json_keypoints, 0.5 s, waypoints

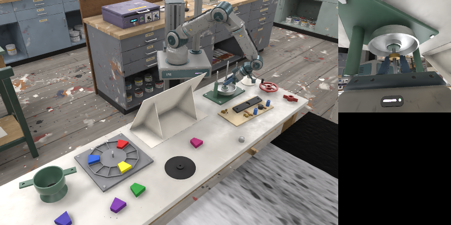R 309 283 88, -28 -66 -70, 92 -39 0, 29. Base. Camera 1821 -207 952, -81 7 -58, 9 100 0
{"arm": {"points": [342.7, 361.5, 171.5, 286.8, 292.1, 87.5, 331.7, 273.0, 87.6]}, "base": [0.0, 0.0, 0.000]}

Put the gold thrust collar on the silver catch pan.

{"arm": {"points": [342.8, 361.7, 149.1, 291.4, 290.4, 65.1, 327.3, 275.1, 65.2]}}
